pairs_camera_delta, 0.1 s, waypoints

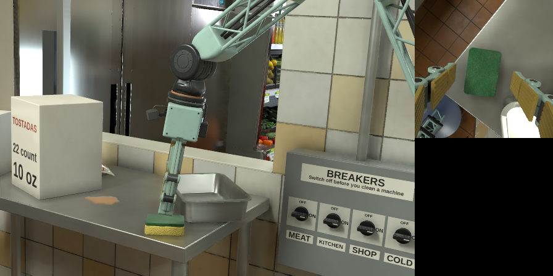R -98 150 1336, -19 96 19, -5 -20 98, 98. Camera 1709, 6 -98 -19

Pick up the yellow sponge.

position x=-3 y=+34 z=+4 rotation rx=-0.4 ry=+0.6 rz=+0.0 grip=-13
